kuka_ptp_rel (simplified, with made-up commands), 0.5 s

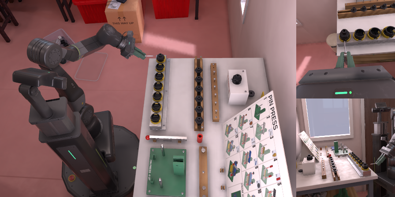R joints 35 8 110 -52 55 96, 268 -375 66, -16 -69 -71, -97 22 0, 9. Torso joints 177. Base. Camera -758 -384 1155, 57 1 -82, -13 -99 -11

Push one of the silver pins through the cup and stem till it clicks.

PTP_REL {A1 1.36, A2 1.44, A3 1.23, A4 -1.97, A5 -2.38, A6 1.69}
GRIP(0.3)
